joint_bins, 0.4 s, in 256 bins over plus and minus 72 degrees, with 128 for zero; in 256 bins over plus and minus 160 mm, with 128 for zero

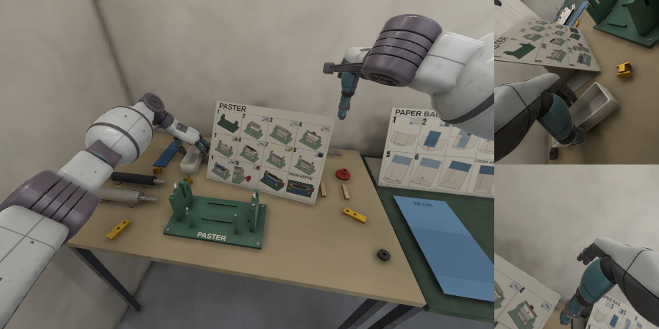R joints 117 66 -73 122 32 -83 73, 779 -346 1155, 46 -17 -87, 82 -30 49, 119, tips 21 -14 152, 30 130 154, 6 130 155. L joints 99 17 -48 38 88 -80 -100, 979 135 841, 30 -7 -95, 24 97 0, 62, tips 21 -14 154, 30 -99 155, 6 -95 155. Torso joints 397. Base. Head -7 39. Camera 234 -10 1359, 77 -9 -63, -11 -99 0

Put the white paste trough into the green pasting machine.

128 128 128 128 128 128 128 255 128 128 128 128 128 128 128 128 128 128 128 128 128 128 128 128 109 129 126 128 128 134 128 128 130 128 128 128 128 128 128 128
